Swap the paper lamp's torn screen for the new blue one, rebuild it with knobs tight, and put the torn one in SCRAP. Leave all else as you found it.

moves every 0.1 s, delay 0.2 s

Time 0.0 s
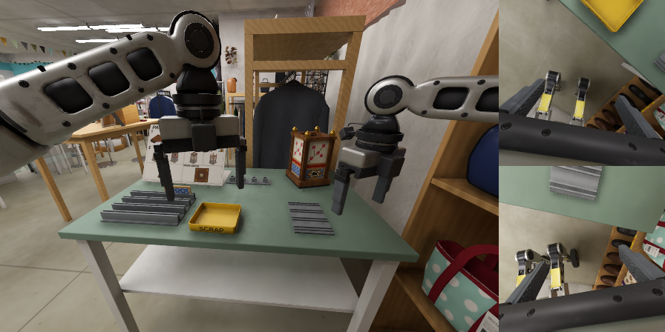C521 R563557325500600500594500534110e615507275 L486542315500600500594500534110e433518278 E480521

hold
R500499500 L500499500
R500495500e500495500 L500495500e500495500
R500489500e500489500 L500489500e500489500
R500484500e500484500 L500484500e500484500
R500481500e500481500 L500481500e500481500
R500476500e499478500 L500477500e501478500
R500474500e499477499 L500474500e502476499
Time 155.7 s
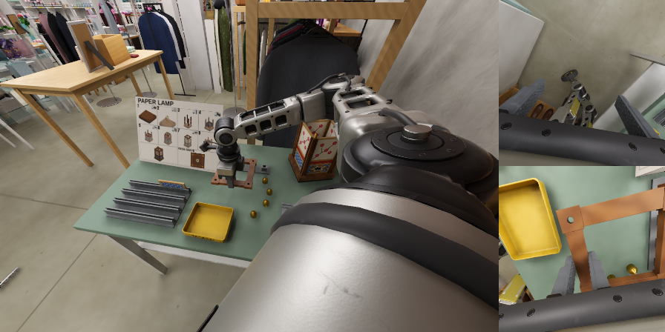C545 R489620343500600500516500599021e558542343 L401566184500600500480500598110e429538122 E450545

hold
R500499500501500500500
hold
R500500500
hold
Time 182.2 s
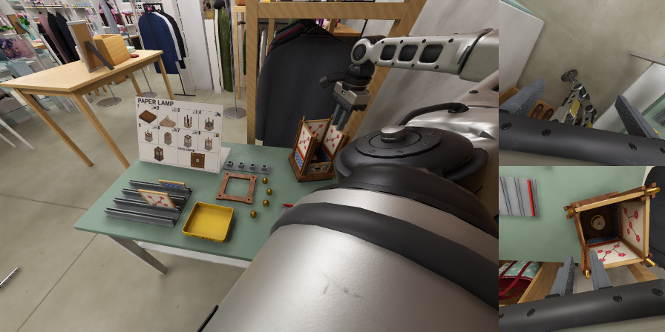C545 R580580372500600500489500599024e602516305 L401566184500600500480500598110e429538122 E450545

R499529500
R500538500
R500543500
R500544500
R500544500
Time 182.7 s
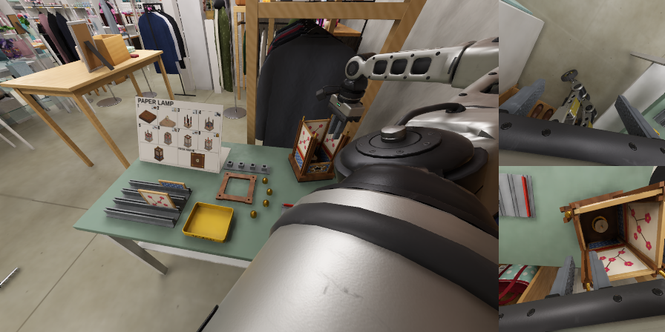C545 R580594372500600500488500599024e601518308 L401566184500600500480500598110e429538122 E450545

R500544500
R500541500
R500535500
R500529500
R500524500
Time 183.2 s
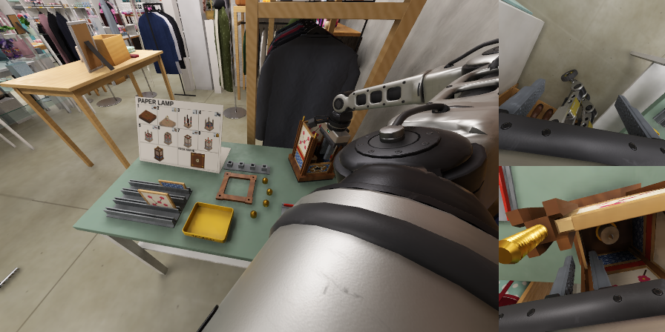C545 R580617372500600500488500599024e598524315 L401566184500600500480500598110e429538122 E450545

R500516500
hold
R500501500
hold
R500500500500500500476
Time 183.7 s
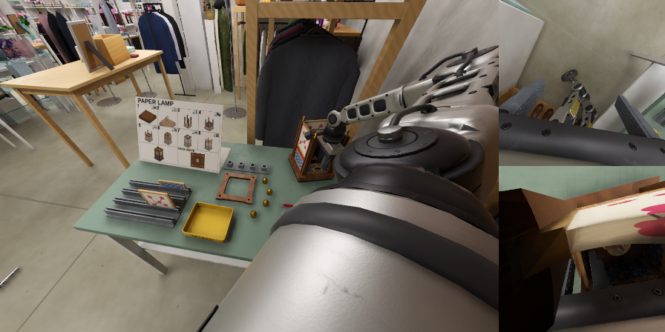C545 R580626373500600500488500599024e596526318 L401566184500600500480500598110e429538122 E450545

hold
hold
hold
R500490500
R500474500e509493487
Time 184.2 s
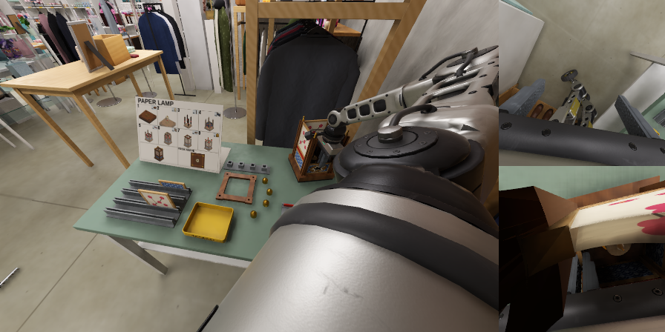C545 R580626372500600500488500599005e596526318 L401566184500600500480500598110e429538122 E450545

R500461500e512491482
R500456500
R500455500
R500454500
R500454500
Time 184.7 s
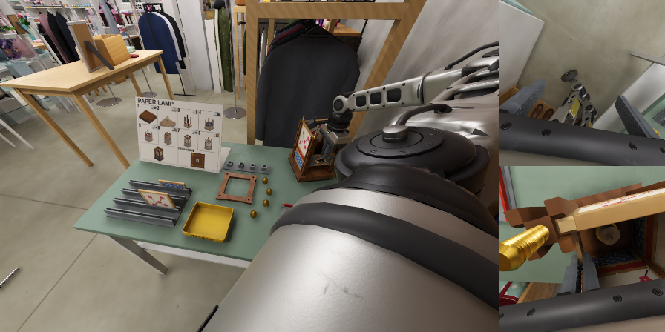C545 R580609372500600500488500599005e601521310 L401566184500600500480500598110e429538122 E450545

R500455500
R500455500
R500454500
R500458500
R500464500
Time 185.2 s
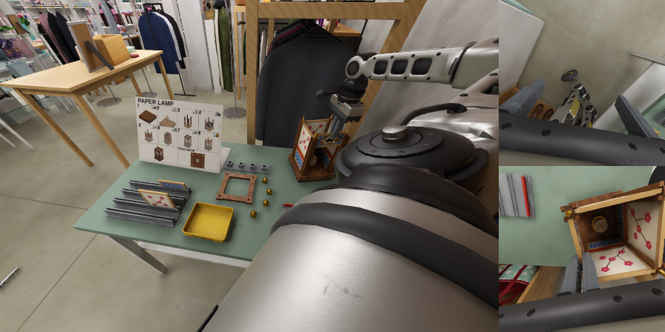C545 R580584372500600500488500599005e603516305 L401566184500600500480500598110e429538122 E450545

R500476501
R500489500
hold
hold
hold
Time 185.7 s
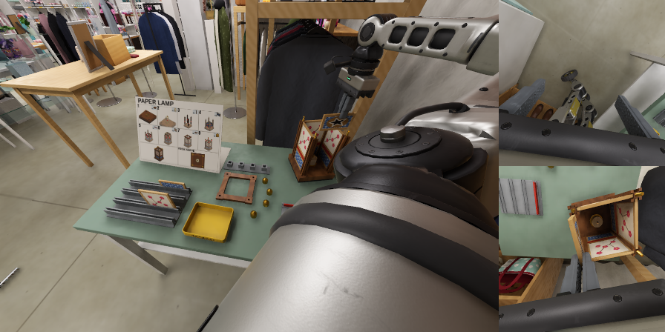C545 R580570372500600500488500599005e602514304 L401566184500600500480500598110e429538122 E450545

R484497493503501501500
R467494485505503501500
R454495478507504500500e504498490
R447500475507504501500e503500494
R446509474508504501500e501501499
R447517474508504501500
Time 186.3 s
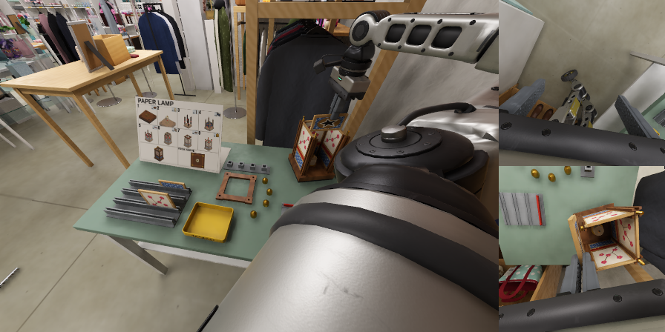C545 R565569366500600508493492599005e604513300 L401566184500600500480500598110e429538123 E450545

R448524475507504501500
R450529476507504501500
R452532477508504501500
R453533477508504501500
R453533477508505500500
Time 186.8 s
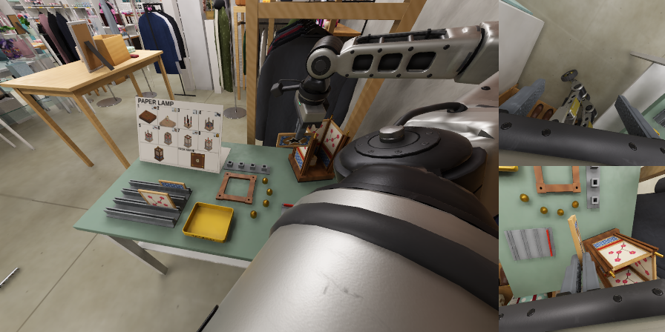C545 R537580352501597523500477597005e600516310 L401566184500600500480500598110e429538122 E450545

R453532477508505500500
R453532477508505500500
R453532477507504500500
R452532477508504500500
R452532477508504499500e430561518
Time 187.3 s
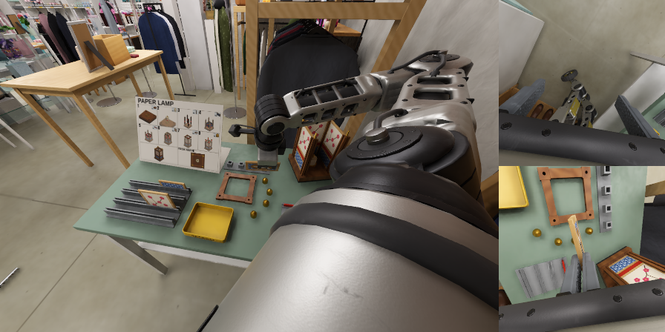C545 R512598340503593537507463593005e577540335 L401566184500600500480500598110e429538122 E450545

R452532476508504499500
R452531477508504499500
R453532476507504499500
R455530476507504499500
R463524480506503500500e451520485
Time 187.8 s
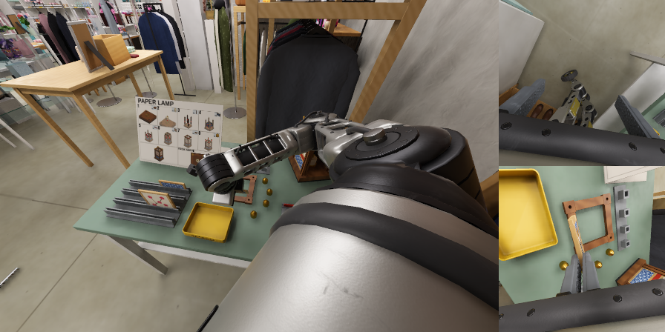C545 R484617327510586551514448584005e540569337 L401566184500600500480500598110e429538122 E450545

R474517486504501500500e465508490
R486509493502500500500e482502495
hold
hold
hold
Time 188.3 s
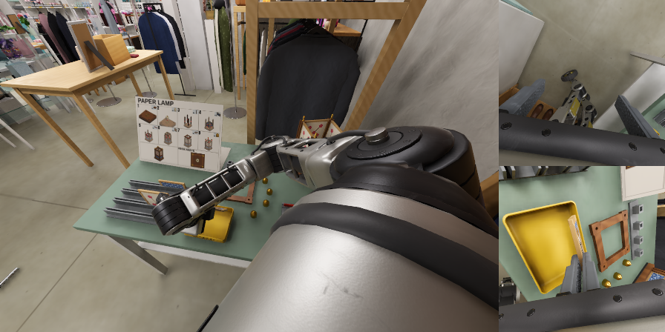C545 R472625321512582556516442580005e524575331 L401566184500600500480500598110e429538122 E450545

R500511501
R499522501500501501500
R499525501
R499520500
R500512499
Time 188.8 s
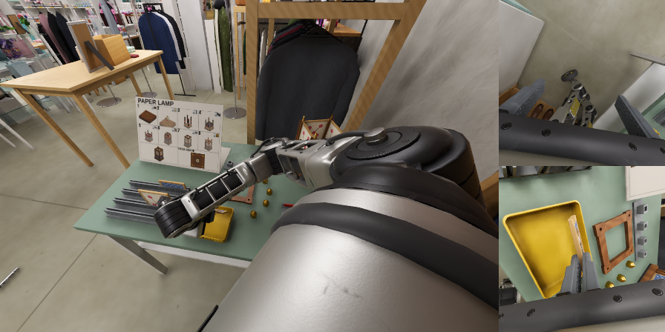C545 R472631321512582556518443580005e525578330 L401566184500600500480500598110e429538122 E450545

R500504499500500500515
R500500500
hold
hold
R500500500
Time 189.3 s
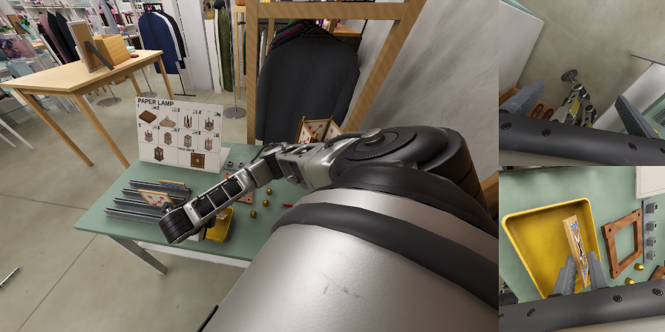C545 R472635321512582556518442580020e525579329 L401566184500600500480500598110e429538122 E450545

R499504497
R499507493
R499509492
R499510494
R498509494
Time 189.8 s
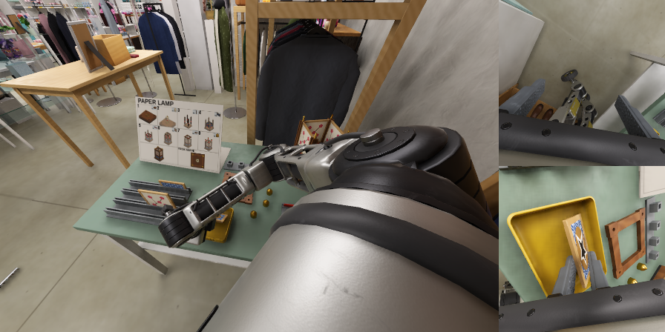C545 R471638319512582556518442580020e524580328 L401566184500600500480500598110e429538122 E450545

R498507493
R498505492
R498503491
hold
R500500498
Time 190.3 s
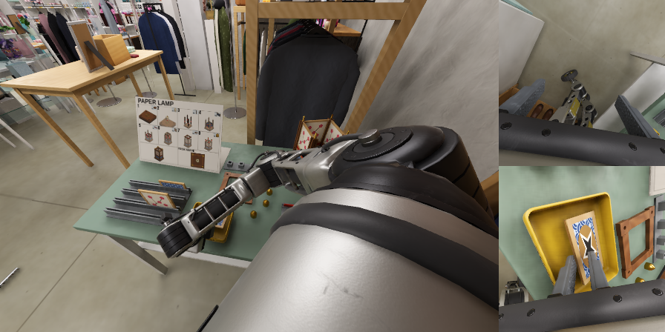C545 R470641314512582556518443580020e522583325 L401566184500600500480500598110e429538122 E450545

hold
hold
R500485500
R499469502499500500504
R491464509496499501500e497483514
R482468518492499501500
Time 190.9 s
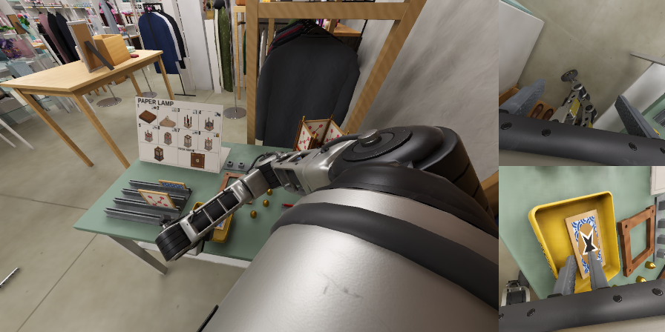C545 R470637314512582556518443580020e521581326 L401566184500600500480500598110e429538122 E450545

R472472528488500502500
R466476534486500503500
R463477537485499503500
R462479537484498503500
R461486538484498503500
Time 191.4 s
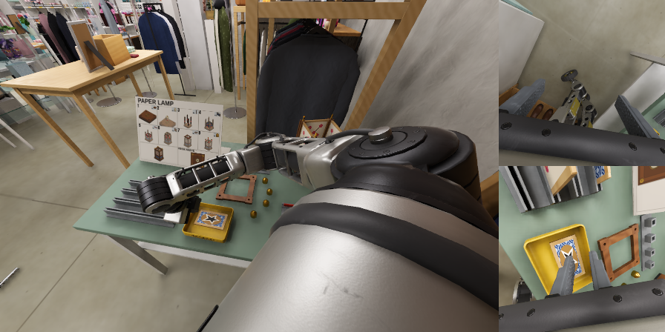C545 R457621327508592539518460590024e519570333 L401566184500600500480500598110e429538122 E450545

R462495538484499503500
R466505533486499503500
R470513529488499503500
R473517525490499503500
R478516521492499502500
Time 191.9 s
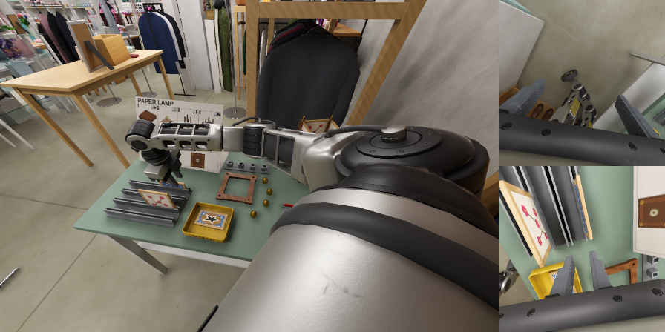C545 R438618346503599512518488598024e506564332 L401566184500600500480500598110e429538122 E450545

R484512515494499501500
R492506508497500501500
hold
hold
hold
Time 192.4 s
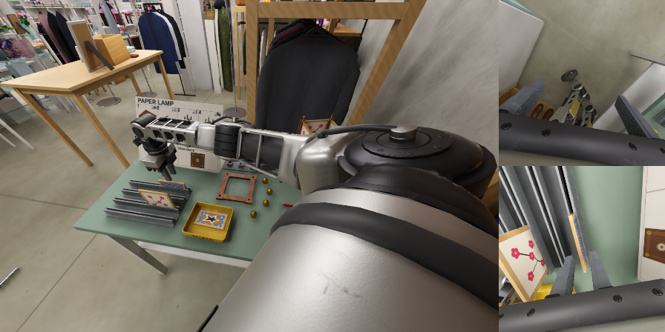C545 R430623355500600499517501599024e495560326 L401566184500600500480500598110e429538122 E450545

hold
R500510497501499500500
R499519495501498500500
R498523496
R499520499
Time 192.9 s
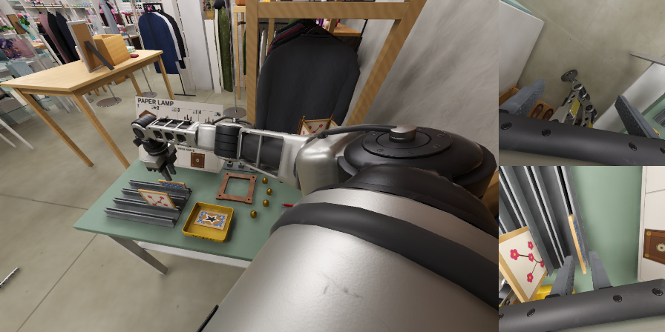C545 R430626354500600500516500599024e495562325 L401566184500600500480500598110e429538122 E450545

R500512500
hold
hold
R500500500500500500476
hold
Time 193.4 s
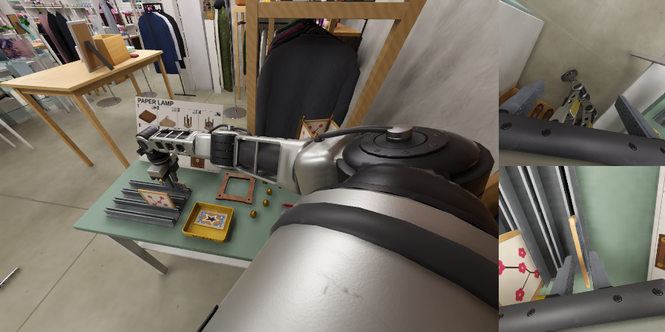C545 R429633353500600500515500599024e493563323 L401566184500600500480500598110e429538122 E450545

hold
hold
R500498500
R500488500
R500477500
R500473500
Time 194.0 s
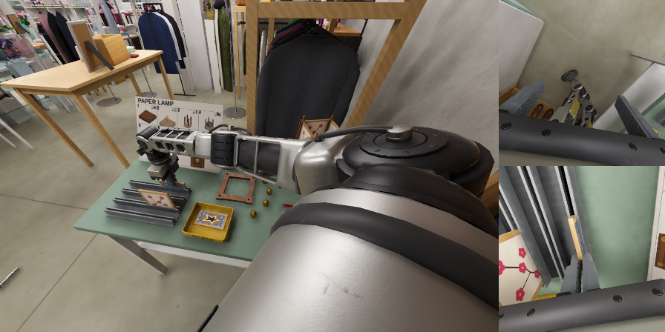C545 R429631353500600500516500599005e494563324 L401566184500600500480500598110e429538122 E450545

R500477500
R500487500
hold
hold
R517492502500499500500e521500515
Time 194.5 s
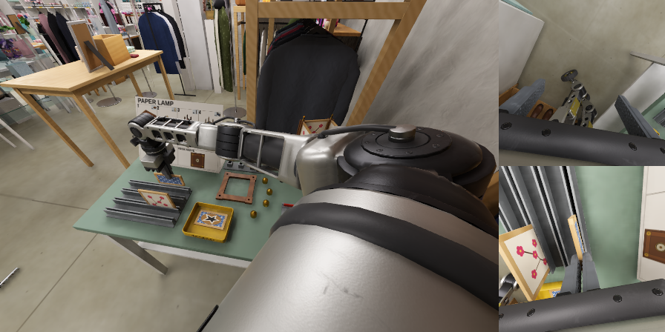C545 R429622353500600500515500599005e496561327 L401566184500600500480500598110e429538122 E450545

R535483505500498500500
R549479507500498500500
R554477507499497499500
R557474507499497499500
R558474507499497499500
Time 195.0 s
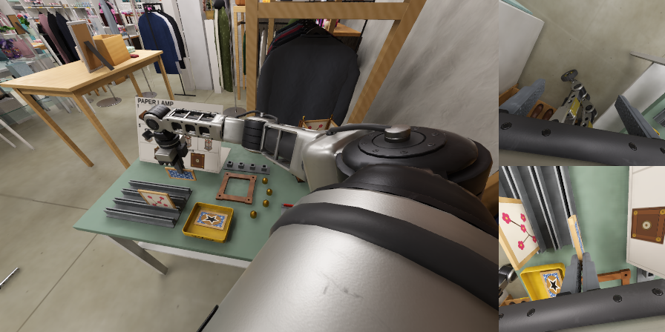C545 R447613356500600501512499599005e517562337 L401566184500600500480500598110e429538122 E450545

R558474507499497500500
R557474507499497500500
R557474507500497499500
R557475507500497499500
R557474508499497499500
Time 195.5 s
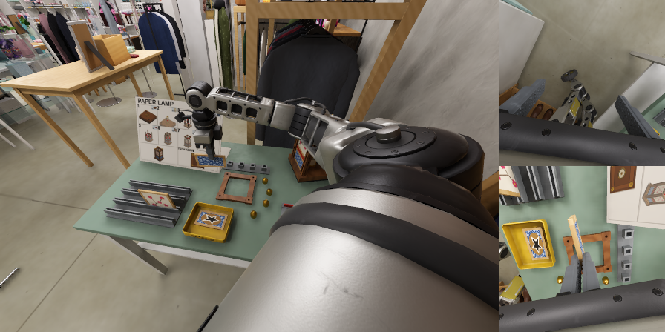C545 R478599359499600501506499600005e547556342 L401566184500600500480500598110e429538122 E450545

R557474508499497500500
R557474507500497500500
R557474507500497499500
R557474508500497499500
R556474508499497500500
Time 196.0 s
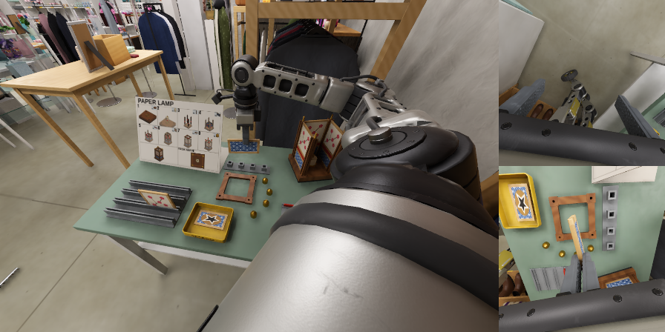C545 R508586363500600501501499600005e574540336 L401566184500600500480500598110e429538122 E450545

R556474507499497500500e536462471
R556475507500497500500e531468469
R557478508
R559482508500498499500
R560488508500497499500
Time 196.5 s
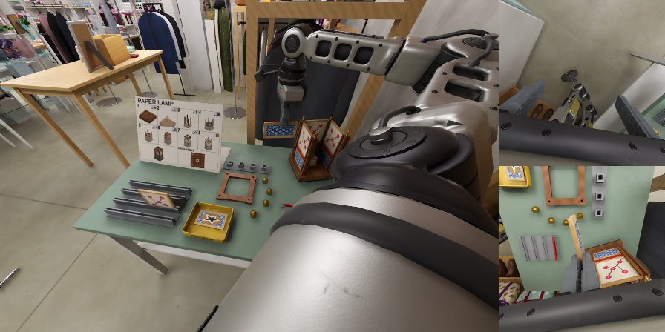C545 R538572367499600500496500600005e593521320 L401566184500600500480500598110e429538122 E450545

R561494508500497500500
R561499508500497500500
R559501508500497499500
R548502506500497499500
R534501504
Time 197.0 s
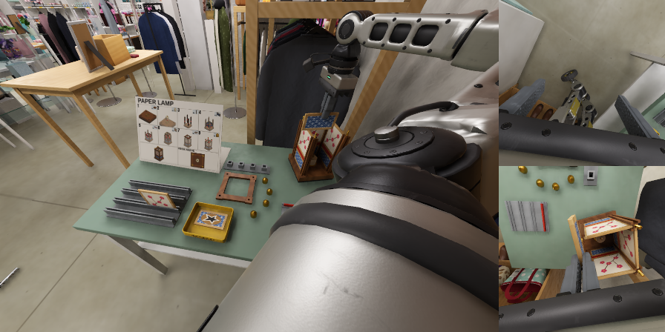C545 R571569371499600500490500600005e601513306 L401566184500600500480500598110e429538122 E450545

R517500502
R505500501
hold
hold
R500508500
R499515500
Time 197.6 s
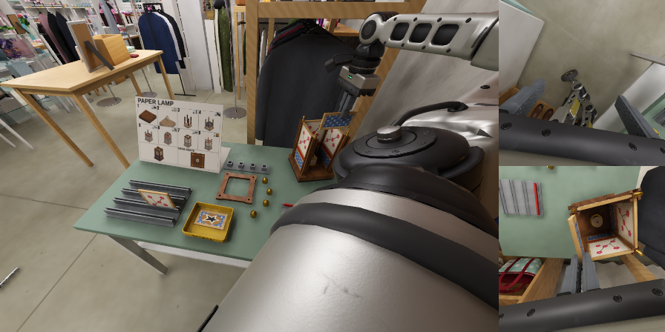C545 R580569372500600500489500599005e602513304 L401566184500600500480500598110e429538122 E450545

R499516500
R499514500
R500513500
R500512500
R500508500
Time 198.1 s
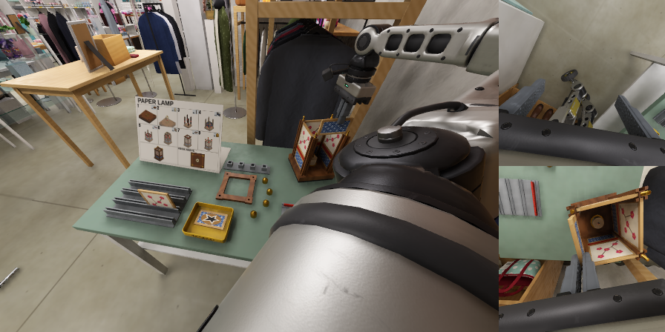C545 R580576372500600500489500599005e602514304 L401566184500600500480500598110e429538122 E450545

hold
hold
hold
R500514500
R500528500
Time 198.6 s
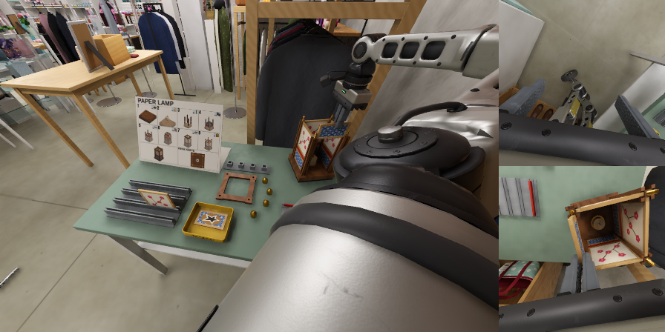C545 R580579372500600500489500599005e602514305 L401566184500600500480500598110e429538122 E450545

R500535501
R500536501
R500536500
R500536500
R500537500
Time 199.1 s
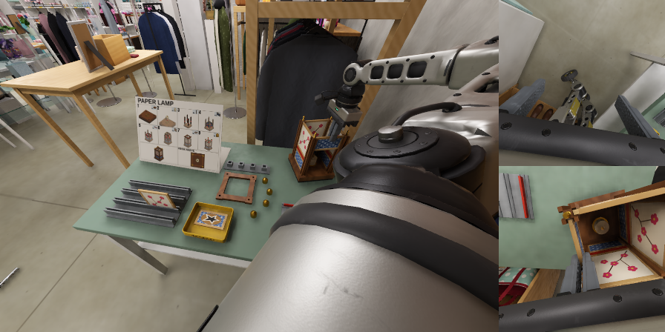C545 R580597373500600500489500599005e601517308 L401566184500600500480500598110e429538122 E450545

R500537500
R500536500
R500535500501500500500
R500531500
R501526500
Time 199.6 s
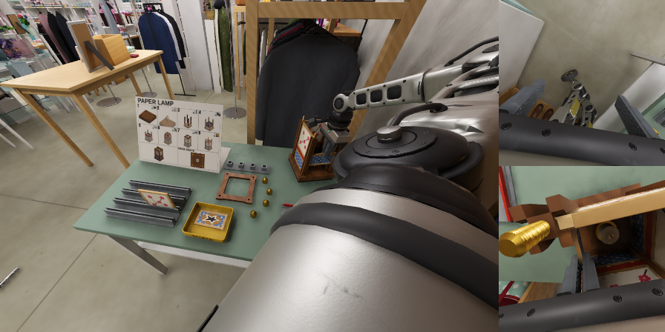C545 R580618372500600500489500599005e598522315 L401566184500600500480500598110e429538122 E450545

R500519500
R500513500
R500506500
hold
hold
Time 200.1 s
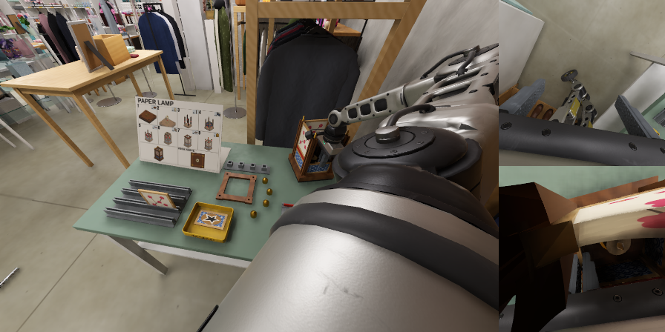C545 R580626372500600500489500599005e596525318 L401566184500600500480500598110e429538122 E450545

R500500500500500500518
hold
hold
hold
R500491500
R500474500e509493487
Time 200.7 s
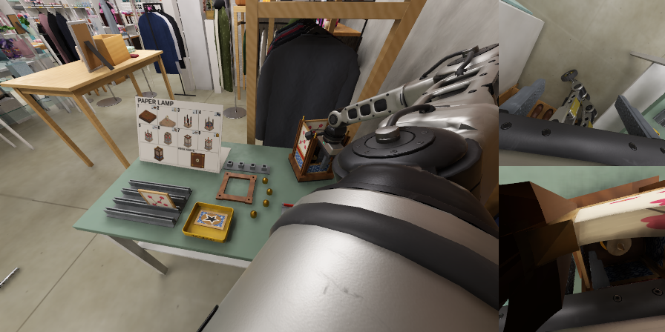C545 R580626372500600500489500599023e596525318 L401566184500600500480500598110e429538122 E450545

R500461500
R500455500
R500455500
R500454500
R500454500
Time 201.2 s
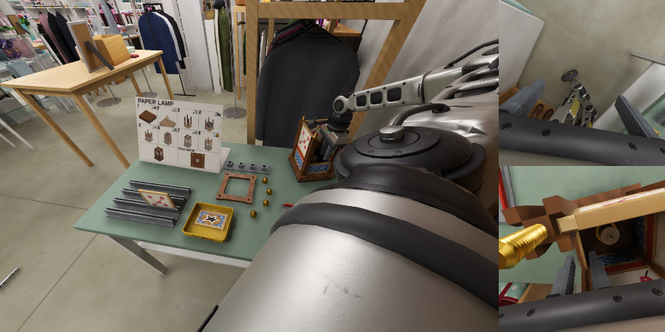C545 R580609372500600501489499599023e600520310 L401566184500600500480500598110e429538122 E450545

R500454500
R498456498500500500504
R495458493
R487471481499502500500
R476493463499505500500e508493478
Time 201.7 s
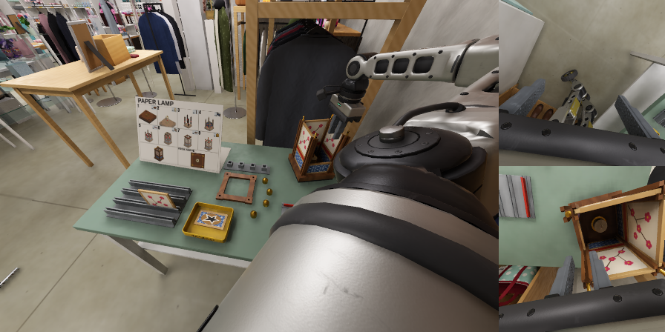C545 R579584372500600501489499599027e603514304 L401566184500600500480500598110e429538122 E450545

R470516455500507500500
R471533457500507501500
R475546463499507501503
R479553468499506500500
R482556472500506500494
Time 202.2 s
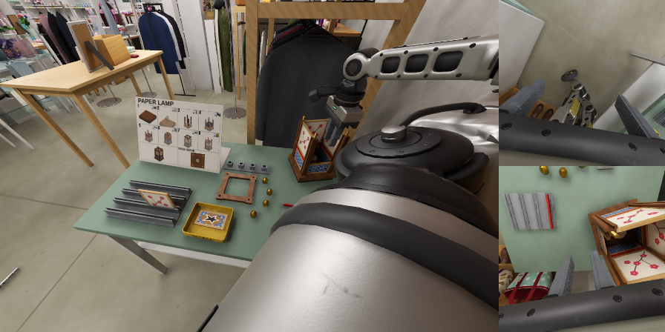C545 R565591351500600501500499600030e605512296 L401566184500600500480500598110e429538122 E450545

R483557474500507501500e494511521
R484558476500507501500e492517527
R485558477500506500500e488522532
R487551480500505500500
R490539484500504500500
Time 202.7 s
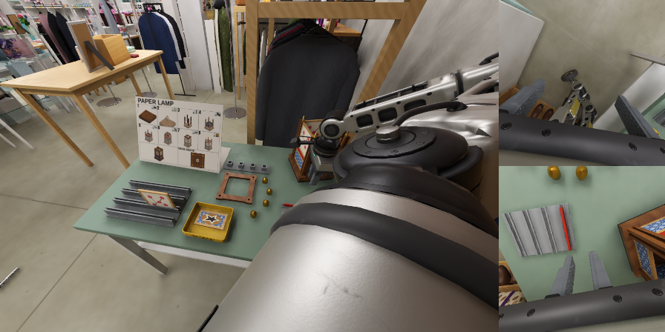C545 R557619338500600500511500599024e601519309 L401566184500600500480500598110e429538122 E450545

R494524490500503500500
R497511496
hold
hold
hold
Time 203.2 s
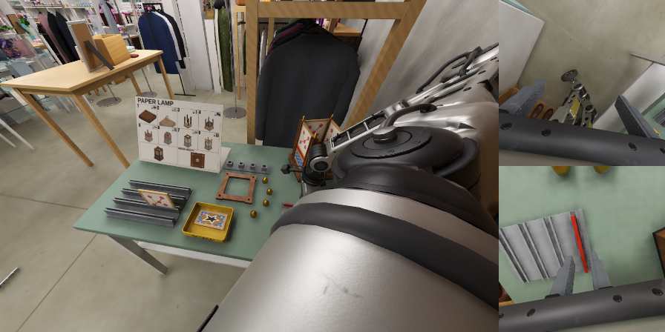C545 R553634332500600500516500599024e597524317 L401566184500600500480500598110e429538122 E450545

R500508500
R500517500
R501520500
R501517500
R500510500
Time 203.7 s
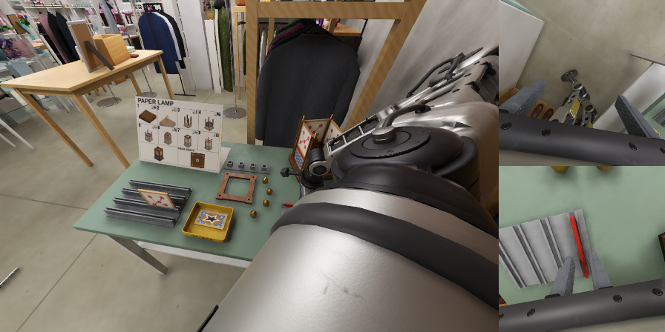C545 R553641332500600500516500599024e594527320 L401566184500600500480500598110e429538122 E450545

hold
hold
R500499500500501500476
hold
R500500500500500500500
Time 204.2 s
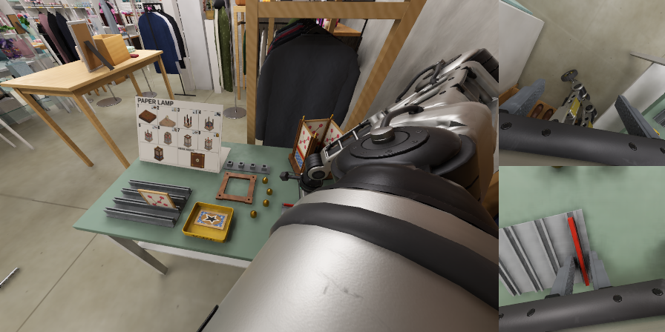C545 R553642332500600500517500599009e593528322 L401566184500600500480500598110e429538122 E450545

hold
R500498500
R500490500
R500482500
R500486500
hold
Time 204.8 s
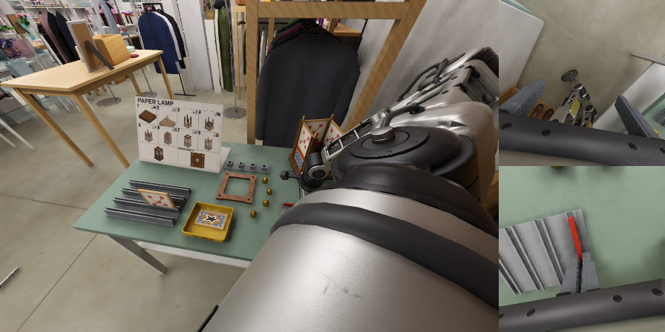C545 R553640332500600500517500599005e595526319 L401566184500600500480500598110e429538122 E450545

hold
R500500500
R500497501
R504482506500498500500
R508466512500496500500e514484477
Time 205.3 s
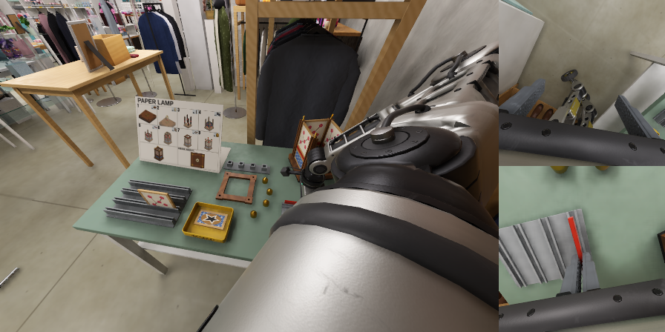C545 R553637332500600500517500599005e596525318 L401566184500600500480500598110e429538122 E450545

R511453516500495500500e517478469
R512446519500495500500e515478467
R514443521500494500500e512480468
R515443522500494500500e509486472
R516444524499494500500e507490478
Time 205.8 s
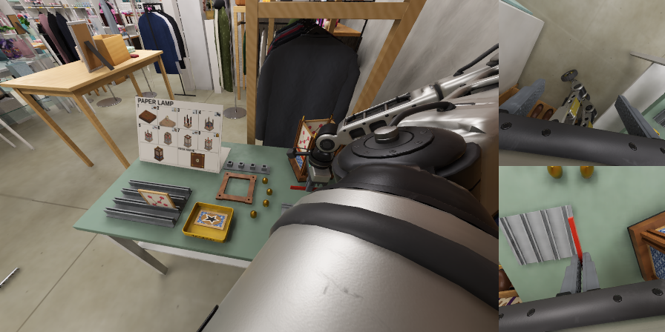C545 R558615340500600501509499600005e603514303 L401566184500600500480500598110e429538122 E450545

R517446526499494500500e504494485
R518447528500494500500e502497491
R520451531500494500500
R525466539500494500500
R529484545500494500500
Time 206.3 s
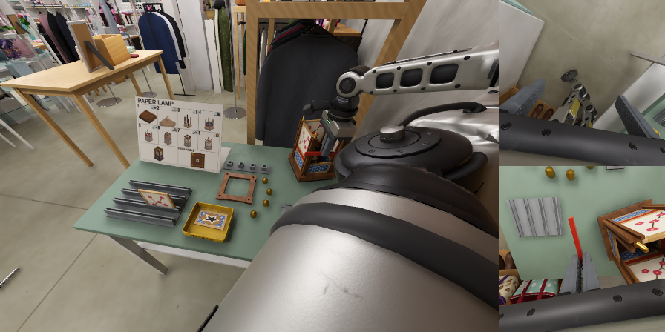C545 R567586353500600500498500600005e605511295 L401566184500600500480500598110e429538122 E450545

R526496541500495499500
R519501530500497499500
R511502516
hold
hold
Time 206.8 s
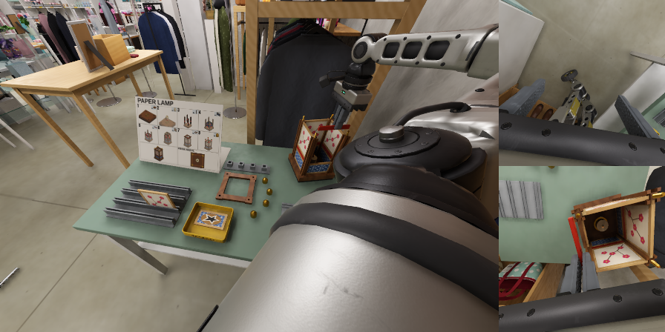C545 R579579372499600499489501599005e602515305 L401566184500600500480500598110e429538122 E450545

hold
R499506500501500500500
R499512500
R500513500
R499512500
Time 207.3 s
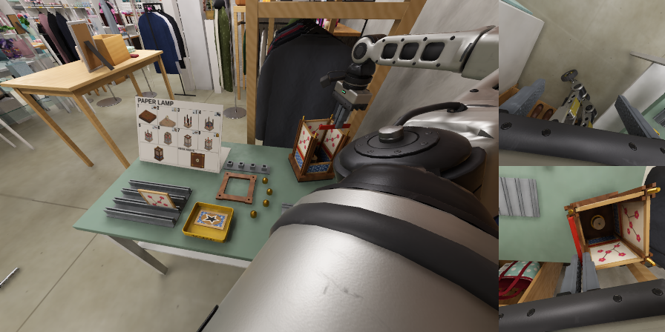C545 R580581372500600500489500599005e602515305 L401566184500600500480500598110e429538122 E450545

R499511500
R500511500
R500510500
R500509500
R500506500
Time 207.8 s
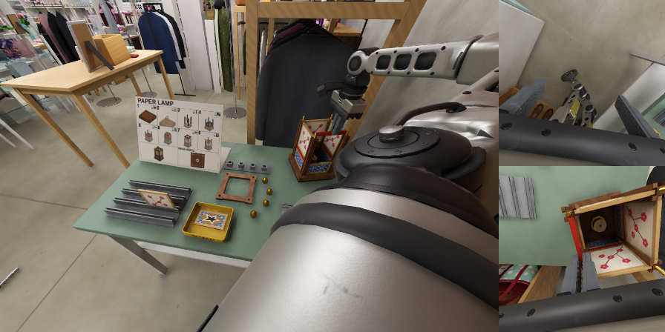C545 R580587372500600500489500599005e602516306 L401566184500600500480500598110e429538122 E450545

hold
hold
hold
R500514500
R500529500
